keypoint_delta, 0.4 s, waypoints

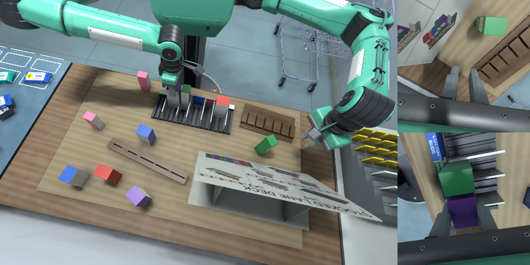R -52 589 429, -1 100 0, -19 0 -98, 38. L 384 531 208, 0 100 0, -26 0 96, 18. Base. Camera 728, 6 92 39, 100 -7 0

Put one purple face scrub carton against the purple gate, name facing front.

R500501500504499514498499485 L499500500502501500501501500 B500500500
